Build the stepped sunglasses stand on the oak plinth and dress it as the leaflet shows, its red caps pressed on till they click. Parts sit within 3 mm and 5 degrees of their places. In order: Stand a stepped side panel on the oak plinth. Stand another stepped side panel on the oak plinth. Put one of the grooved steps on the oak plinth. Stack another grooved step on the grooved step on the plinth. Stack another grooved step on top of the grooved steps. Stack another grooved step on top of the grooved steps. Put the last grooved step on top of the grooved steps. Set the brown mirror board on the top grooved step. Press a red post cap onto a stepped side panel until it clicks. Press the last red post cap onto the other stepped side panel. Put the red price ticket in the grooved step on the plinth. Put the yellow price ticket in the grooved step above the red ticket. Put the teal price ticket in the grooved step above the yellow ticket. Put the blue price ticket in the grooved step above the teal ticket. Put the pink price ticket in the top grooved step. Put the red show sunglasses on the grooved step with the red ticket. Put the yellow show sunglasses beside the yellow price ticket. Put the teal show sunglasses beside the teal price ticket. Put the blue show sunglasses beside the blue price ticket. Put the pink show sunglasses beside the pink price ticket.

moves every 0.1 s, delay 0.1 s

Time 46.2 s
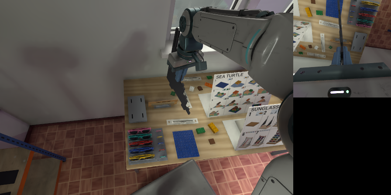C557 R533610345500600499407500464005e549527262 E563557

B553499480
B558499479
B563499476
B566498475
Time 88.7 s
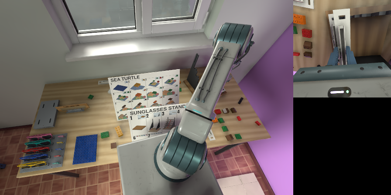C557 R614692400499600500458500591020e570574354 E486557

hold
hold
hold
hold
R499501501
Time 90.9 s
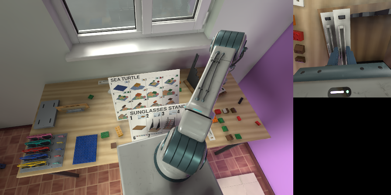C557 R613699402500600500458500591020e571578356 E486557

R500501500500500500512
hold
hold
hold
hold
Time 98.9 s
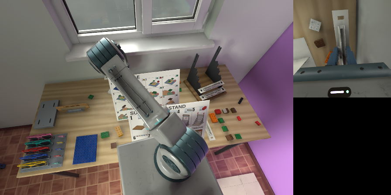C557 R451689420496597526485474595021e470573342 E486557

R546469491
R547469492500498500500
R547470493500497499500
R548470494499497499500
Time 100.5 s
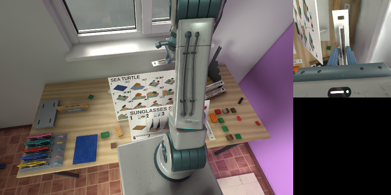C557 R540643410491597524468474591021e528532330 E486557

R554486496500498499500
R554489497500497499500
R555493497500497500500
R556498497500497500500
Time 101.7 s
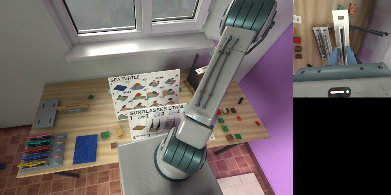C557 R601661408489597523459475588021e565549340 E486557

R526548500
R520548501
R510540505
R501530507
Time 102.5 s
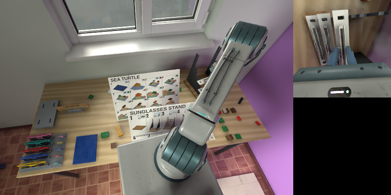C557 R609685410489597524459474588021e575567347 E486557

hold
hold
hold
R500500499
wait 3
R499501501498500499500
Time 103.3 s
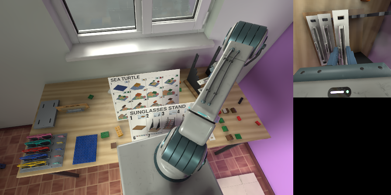C557 R609685410489597524459474588021e575567347 E486557

R499502502496500498500
R499503502
R500503501
R500503500
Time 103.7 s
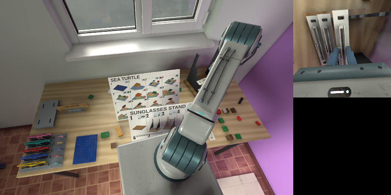C557 R609686410491598520459478589021e573568349 E486557

R500503500
R500503500
R500503500
hold
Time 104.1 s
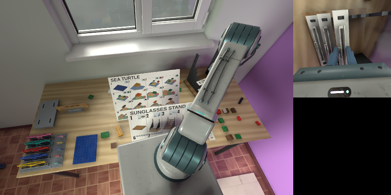C557 R609687411491597520459478588021e573569350 E486557

hold
hold
R500501500
R500503500
R500505500
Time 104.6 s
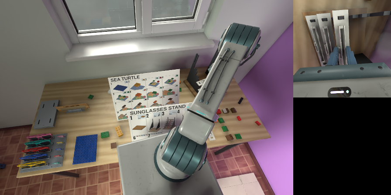C557 R609688411491597520459478588021e574570350 E486557

R500504500
hold
hold
R500501500500500500511
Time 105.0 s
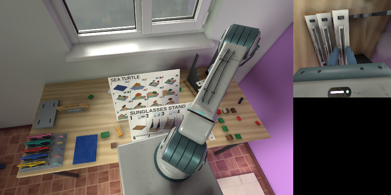C557 R609689411491597520459478589021e574570350 E486557

hold
hold
hold
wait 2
R500493500
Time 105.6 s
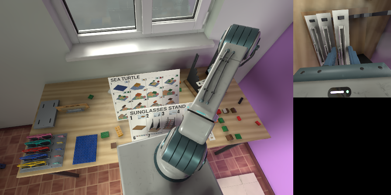C557 R609689410491597520459478589032e574571350 E486557

R499487499
R499486497500498500500
R498490493499496500500
R497494486499493500500
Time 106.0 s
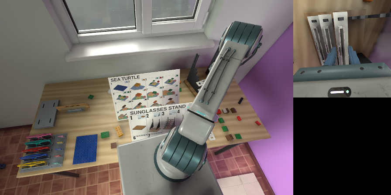C557 R608684408490598519455478587032e573567348 E486557

R495498478499490499500
R494500470499486499500
R493501465498483499500
R492501462498481499500
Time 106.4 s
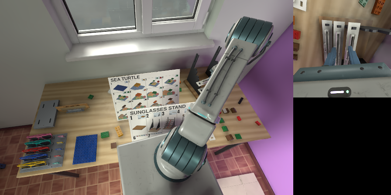C557 R606684397488598516440480577032e575561343 E486557

R492502461498480499500
R493502460498481499500
R493502461498481499500
R493503461499481499500
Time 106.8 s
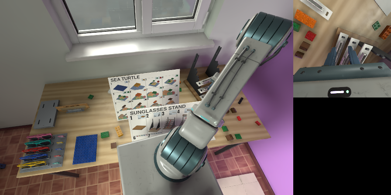C557 R603685380486599510420483557032e578555336 E486557

R494505462499481498500
R496508461498481498500
R496510463498481498503
R496513464499481498500
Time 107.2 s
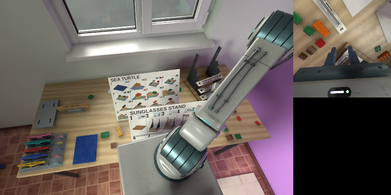C557 R601688364487599504406487532033e582552329 E486557

R495516464500481498500
R495518464499481498500
R496518465499481498500
R495518467500482498500
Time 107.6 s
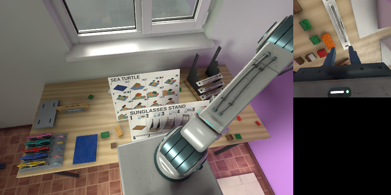C557 R599695348490599501401490504035e587554325 E486557

R495519468500482498500
R495521474500486499500
R496520483500491499500
R498513492499495499500
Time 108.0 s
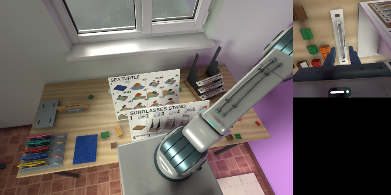C557 R597705337492600499402492482035e593559324 E486557

hold
R500500500500500500500
hold
hold
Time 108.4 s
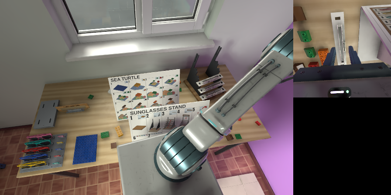C557 R597705337492600499402492481035e593560325 E486557

R499512500
R498524500
R498526500
R499519500
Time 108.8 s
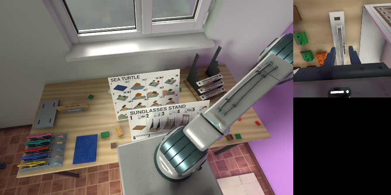C557 R597713337492600499402492481035e596567328 E486557

R499510500
hold
R500501500
R500500500500501500465
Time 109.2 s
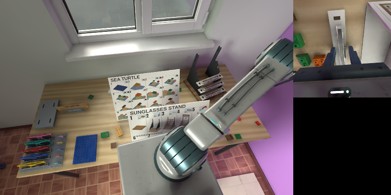C557 R597716337492600499402492481035e597570329 E486557

hold
R500500500
hold
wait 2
R500485500500499500500
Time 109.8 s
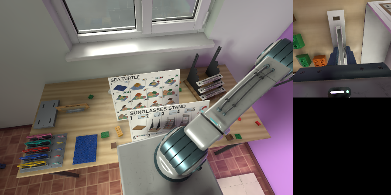C557 R597716337492600499402492482020e597570329 E486557

R500471501500496500500
R501466505500490500500
R501468510500485500500
R502471516500482500500
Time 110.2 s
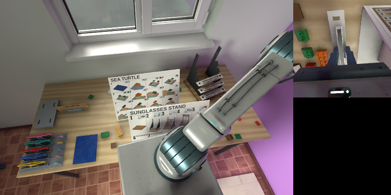C557 R597704338492600498404492472020e591558325 E486557

R503474520500481500500
R504477525500481500500
R505480527500482500500
R505482528500482500500
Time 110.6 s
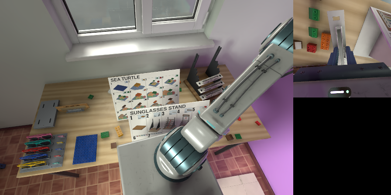C557 R598693348493600496416492447020e586551325 E486557

R505484529500482500500
R505485530500481500500
R505486530500481500500
R506487530500482500500
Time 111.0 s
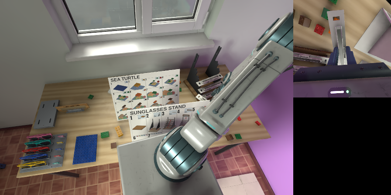C557 R600687360495600494434492425020e584551326 E486557

R506487531500482500500
R506488531500482500500
R506489531500482500500
R507490532500482500500
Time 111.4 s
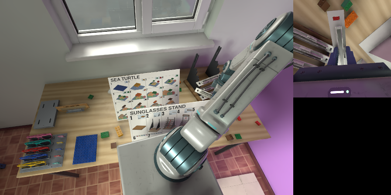C557 R603681373496600493456492410020e584553329 E486557

R508491532501481500500
R508492532501481500500
R508492532500482500500
R506493533500482500500
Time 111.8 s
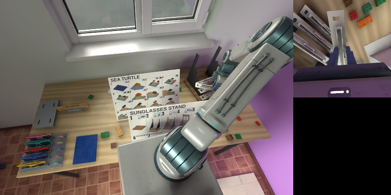C557 R606677388498600492483492402020e586559333 E486557

R506493533500481499500
R505493532501481500500
R505492532501482500500
R505492533500482500500
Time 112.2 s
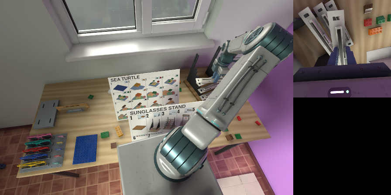C557 R608674402500600492511492401020e586566338 E486557

R504492533500482500500
R503495532500482500500
R504498529500484499500
R500509522501491499500
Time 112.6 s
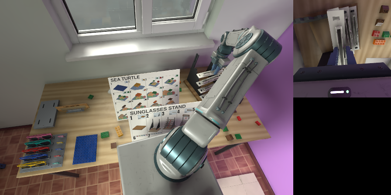C557 R610671415503600492537492408020e585576345 E486557

R498518512501497500500
R498515504
hold
hold
